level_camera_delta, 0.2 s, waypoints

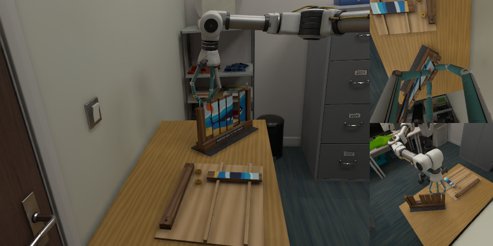R 54 386 1139, -10 99 9, -66 -14 74, 25, tips 0 -8 195, 23 5 199, -24 6 198. Base. Camera 595, -3 38 92, 100 8 0

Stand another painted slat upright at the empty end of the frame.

R499510501500500500485t500501499i481496495m519497496 B500500500
